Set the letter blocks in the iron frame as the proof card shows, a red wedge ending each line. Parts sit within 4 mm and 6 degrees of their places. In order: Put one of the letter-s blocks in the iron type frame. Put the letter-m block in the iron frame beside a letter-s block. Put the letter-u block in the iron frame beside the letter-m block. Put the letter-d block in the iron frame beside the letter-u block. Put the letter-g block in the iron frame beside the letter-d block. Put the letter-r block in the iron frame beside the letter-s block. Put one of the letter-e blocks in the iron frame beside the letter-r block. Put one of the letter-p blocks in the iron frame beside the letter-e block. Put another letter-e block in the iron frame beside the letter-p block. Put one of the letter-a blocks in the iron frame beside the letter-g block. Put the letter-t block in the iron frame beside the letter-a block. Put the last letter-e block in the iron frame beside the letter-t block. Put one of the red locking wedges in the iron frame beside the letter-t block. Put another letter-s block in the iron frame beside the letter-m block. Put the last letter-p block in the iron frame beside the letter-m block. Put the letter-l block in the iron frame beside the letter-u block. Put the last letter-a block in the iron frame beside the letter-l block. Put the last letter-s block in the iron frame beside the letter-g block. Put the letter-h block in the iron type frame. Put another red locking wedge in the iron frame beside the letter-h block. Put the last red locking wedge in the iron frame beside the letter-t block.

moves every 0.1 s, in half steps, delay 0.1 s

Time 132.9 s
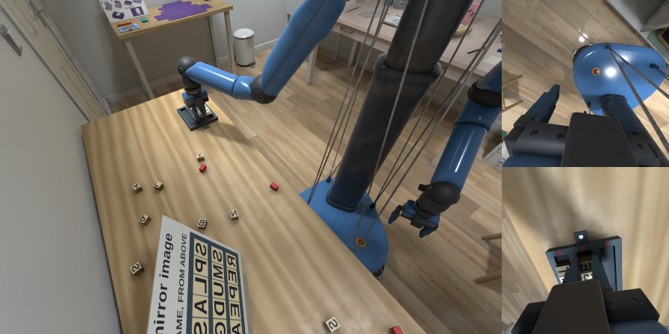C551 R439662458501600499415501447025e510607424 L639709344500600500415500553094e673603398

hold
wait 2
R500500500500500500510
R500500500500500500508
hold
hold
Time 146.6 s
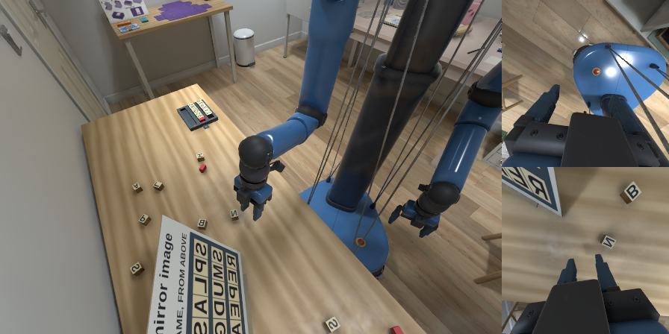C551 R501652326491599487419500559038e546618398 L639709344500600500415500553094e673603398

R567500400503452500500
R567500400503452500500
R567498400504452499500
R569498401504452499500
R570500403506452500500
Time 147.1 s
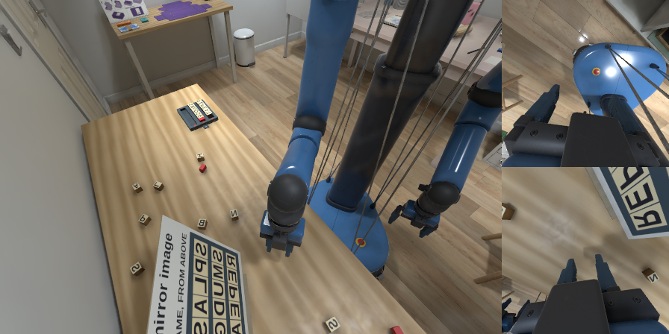C551 R520652299496599489401498516038e543615380 L639709344500600500415500553094e673603398

R570500405506452500500
R570498405507450499500
R570498408507452499500
R567498414507456499500
R557498426506462500500
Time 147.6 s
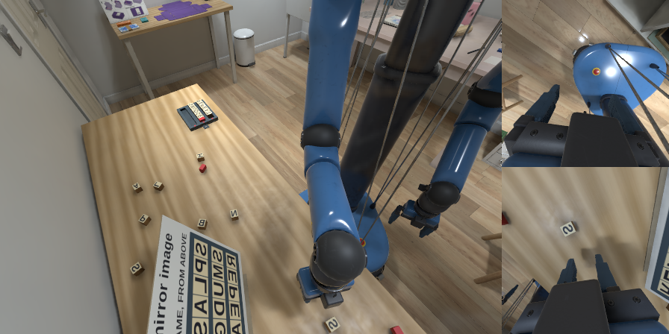C551 R539652274500600496404499471038e546604355 L639709344500600500415500553094e673603398

R544500442506470500500
R528504462504480499500
R515508481503490500500
R506508494501496499500
R501502499
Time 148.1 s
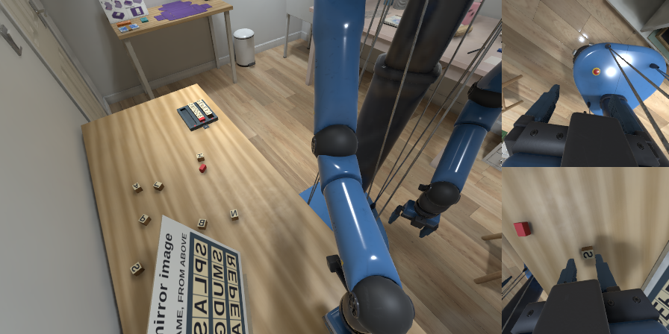C551 R547654265500600500411501455038e548596344 L639709344500600500415500553094e673603398

hold
hold
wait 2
R497512497
R494524494500500503500
R494532494
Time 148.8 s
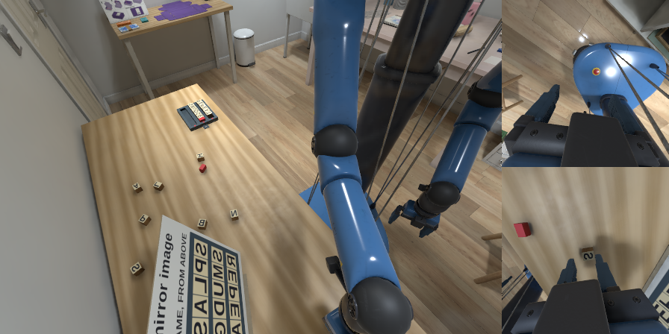C551 R546656264500600500411500455038e548595344 L639709344500600500415500553094e673603398

R496536496
R497532497
R499524499
R500512500
hold
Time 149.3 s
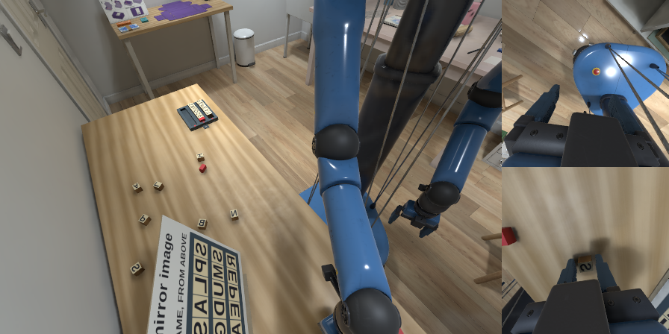C551 R545664263500600500411500455038e548594342 L639709344500600500415500553094e673603398

hold
R500500500500500500477
hold
hold
hold
hold
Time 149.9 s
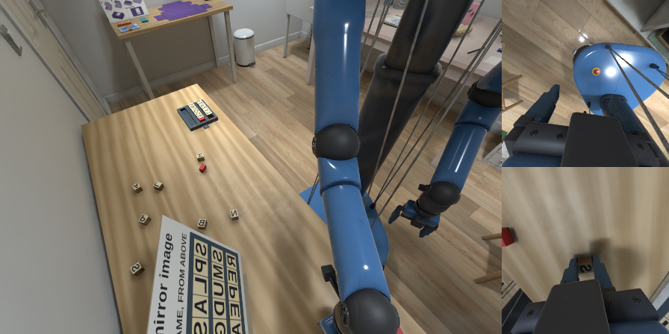C551 R545664263500600500411500455025e548594342 L639709344500600500415500553094e673603398

hold
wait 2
R500484500
R499468501
R490444510494500500500
R478424518490500501500
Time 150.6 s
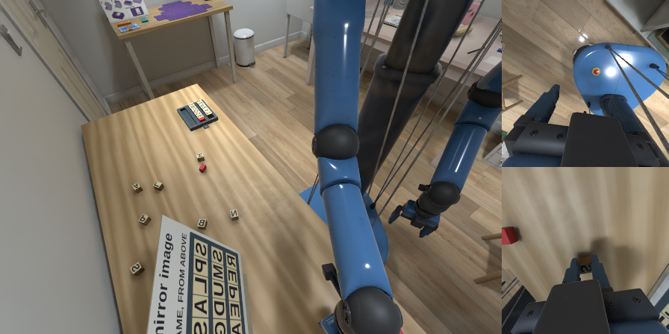C551 R545659263499600499411499455025e548596345 L639709344500600500415500553094e673603398

R461414534489500503500
R442414550486500502500
R423424568483498505500
R410438580483498508500
R405462585486500511500
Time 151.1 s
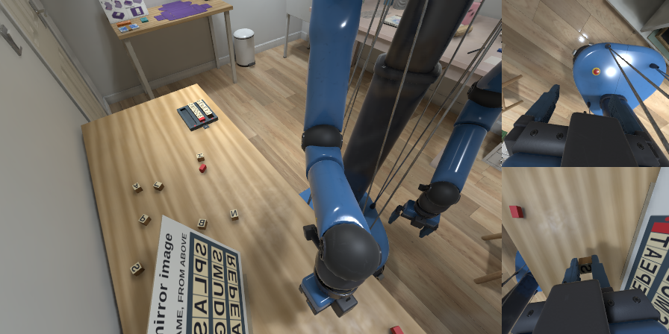C551 R530636277496599484411489455025e543608362 L639709344500600500415500553094e673603398

R403484587488500511500
R405496588490500512500
R407500588491500514500
R409502590493500515500
R409502593493500515500
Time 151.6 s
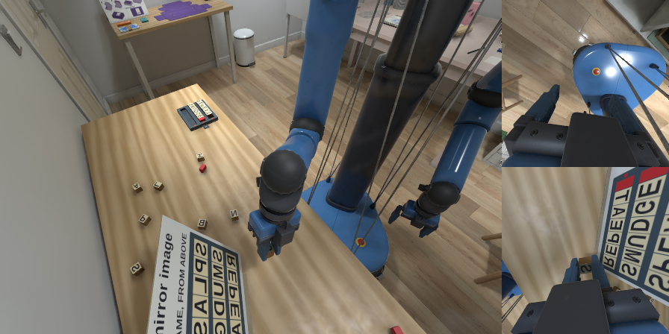C551 R504633301486595473414475456025e540615383 L639709344500600500415500553094e673603398

R410500594495502515500
R413500594500502517500
R414500596502502517500
R417500598502502517500
R418500600505502517500
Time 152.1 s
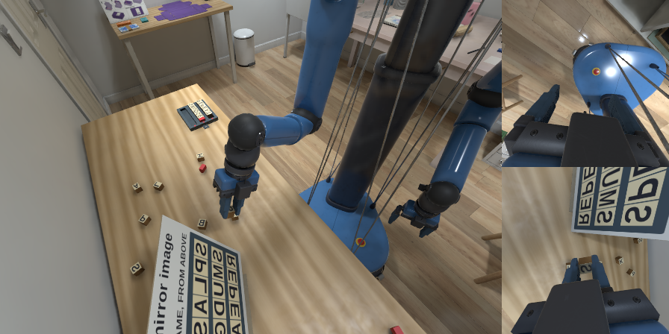C551 R480632327472591471418461458025e543618397 L639709344500600500415500553094e673603398

R423502601507502516500
R425502604508502514500
R428500604510502513500
R431500607512502510500
R432500609513504507500
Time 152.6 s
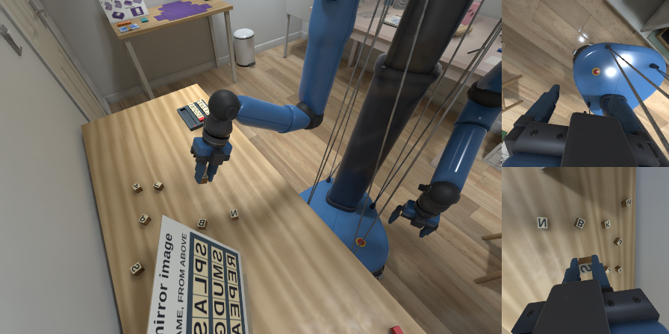C551 R460632355460589477423454456025e545618402 L639709344500600500415500553094e673603398

R437502610513504507500
R441502612513502505500
R444500612511502503500
R445500613513502502500
R449502615513502499500
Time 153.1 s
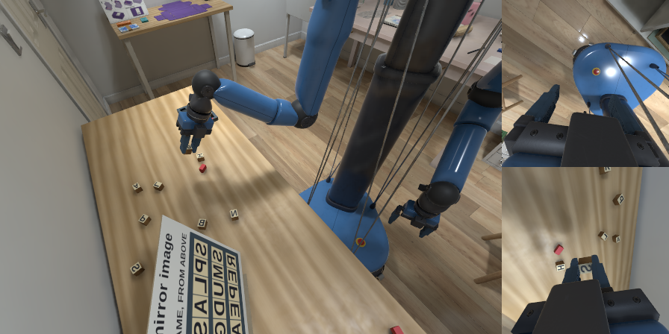C551 R444633386456589487424456453025e538618403 L639709344500600500415500553094e673603398

R452502618511502497500
R455502618510502496500
R458500618509500495500
R459500619509500492500
R462502619507500490500
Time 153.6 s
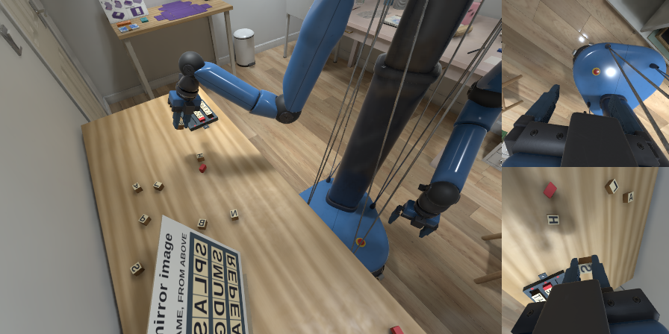C551 R431633418460591495422463449025e523614410 L639709344500600500415500553094e673603398

R465502619504500490500
R465500619502500490500
R467500619500498489500
R469500618499498487500
R473500614498498486500
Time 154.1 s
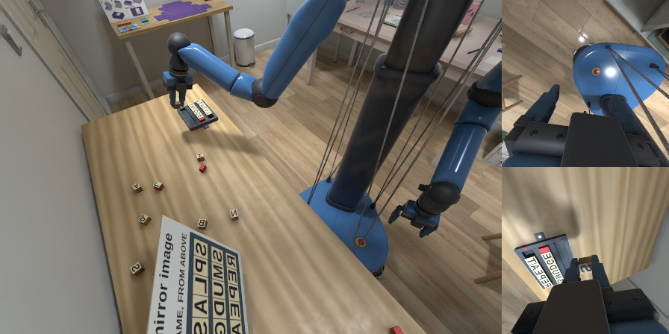C551 R422634450470595496420472448025e506604425 L639709344500600500415500553094e673603398

R475500607496498484500
R481500587495498486500
R487502565495500489500
R492506538496500493500
R497508517499500496500
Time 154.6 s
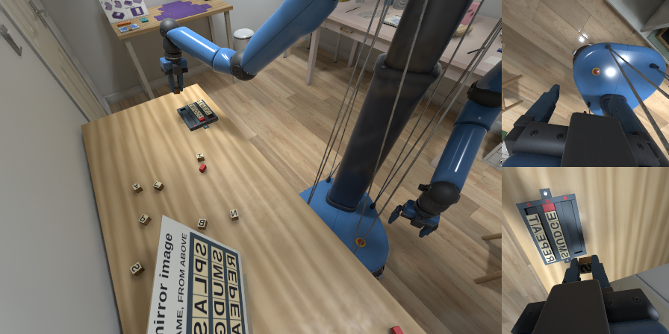C551 R416634474482598490417480448025e493589439 L639709344500600500415500553094e673603398

R500506506500500497500
hold
hold
R500500500 L500500500
R500510500e500510500 L500510500e500510500
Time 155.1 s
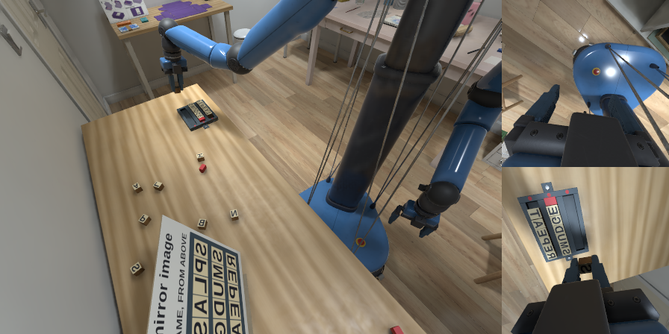C551 R416636475484598490417481447025e493588440 L639709344500600500415500553094e673603398

R500526500e500526500 L500526500e500528500
R500540500e500538500 L500540500e500540500
R499544499e500542500 L500544500e499542499
R500542500e500540500 L500542500e500540500
R500530500e500538500 L500530500e503536503
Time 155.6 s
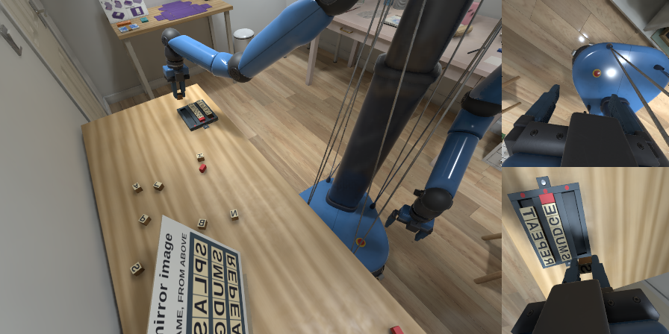C551 R416646475484598490417481447025e493598440 L639720344500600500415500553094e673613398

R500514500 L500514500
hold
R500498500
hold
hold
R500506500
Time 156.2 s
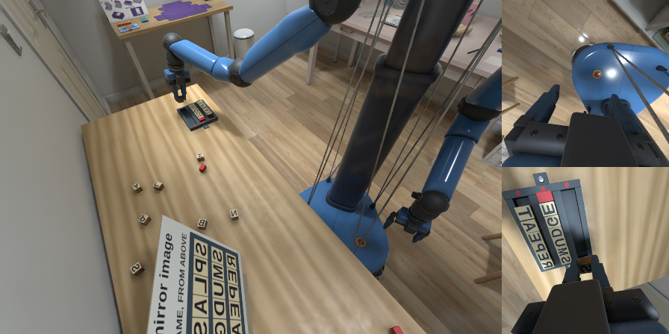C551 R416648475484598490417481447025e492601440 L639721344500600500415500553094e673615398

R500514500
R501522499
R500528497
R499526499
R500518500
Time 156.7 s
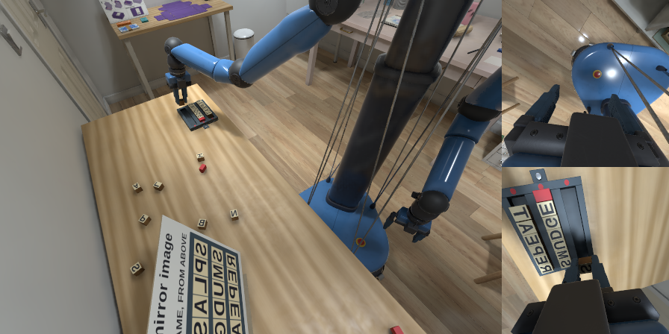C551 R416653475484598490417481447025e493601440 L639721344500600500415500553094e673615398

hold
hold
hold
hold
hold
R501510499
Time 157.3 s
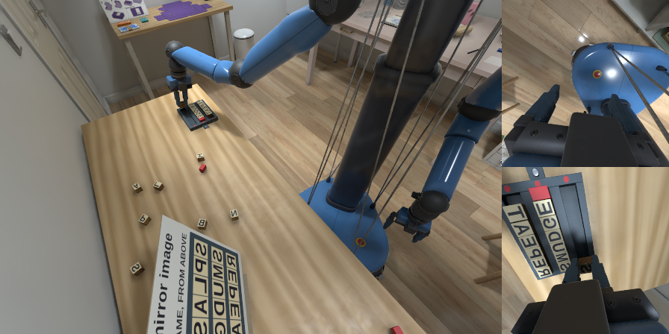C551 R416655475484598490417481447025e493601439 L639721344500600500415500553094e673615398

R502520496500498503500
R502520496
R500514500
R501508501
R503504503
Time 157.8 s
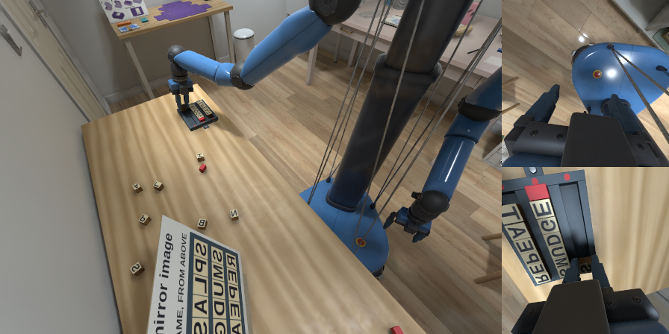C551 R416659475483598489418480447025e494602439 L639721344500600500415500553094e673615398

R501506501504500493500
R497510500509500486500
R497512500513500479500
R496512501515500478500
R496508501509500486500
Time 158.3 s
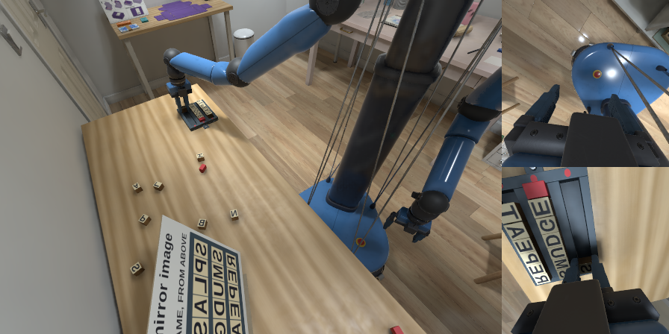C551 R416662475495600497416494446025e487596438 L639721344500600500415500553094e673615398

R497502503
R498502504500500500500
hold
hold
hold
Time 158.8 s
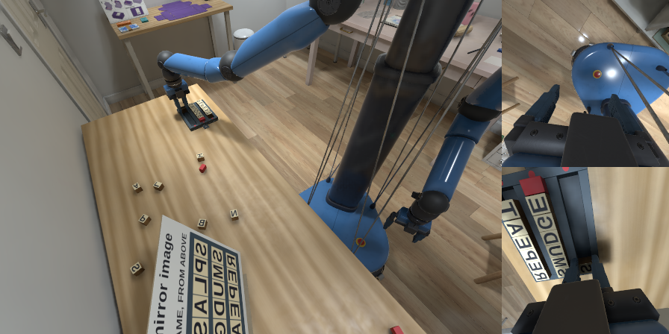C551 R415662476499600500416499446025e485594439 L639722344500600500415500553094e673615398

R500502500500500500510
R500502500500500500508
hold
hold
R499492499
R499478499
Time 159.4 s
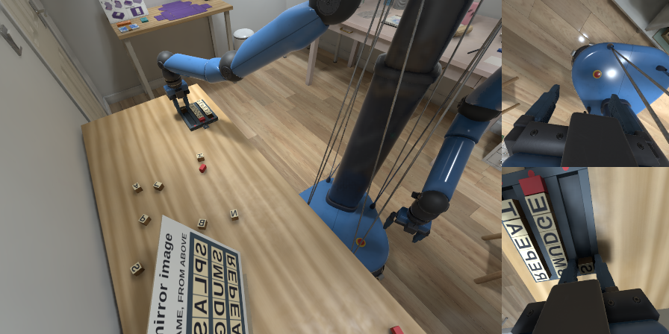C551 R415662476499600500416499446033e486594439 L639721344500600500415500553094e673615398

R500464494
R500452483500498500500
R499456462500496500505
R499474438500492500500
R501492414499490499500
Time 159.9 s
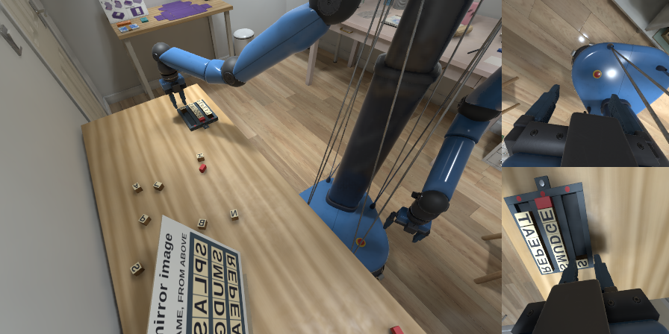C551 R415652467499600500418499443033e488599434 L639721344500600500415500553094e673615398

R498498394499488499500
R497500381500484500500
R499500377500484500500
R499500377500486500500
R497500378499486499500
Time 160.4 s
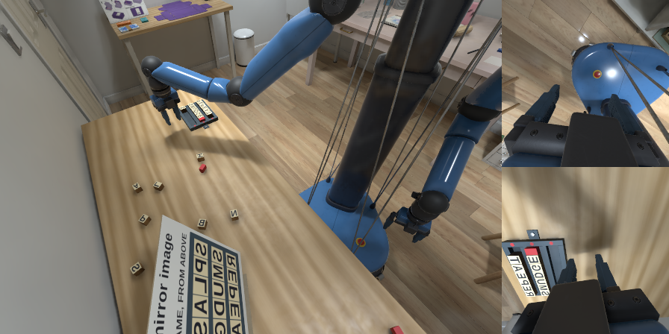C551 R414652435499600500426499432038e491608418 L639721344500600500415500553094e673615398

R497502378499484499500
R497500375500484500500
R497500375500486500500
R499500377499486499500
R497500378499484499500
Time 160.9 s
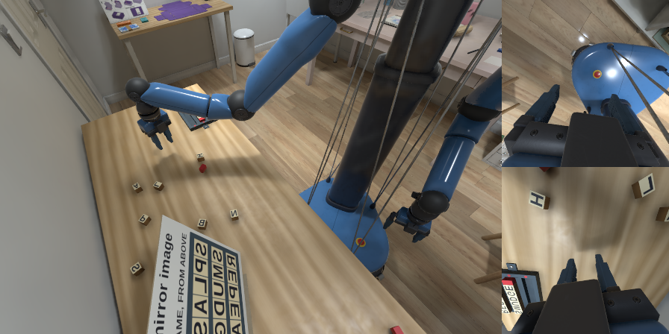C551 R414652400500600500437500422038e492610403 L639721344500600500415500553094e673615398

R497500378500484500500
R499500377500486500500
R499498377500486500500
R497498378499484501500
R497500378497484500500
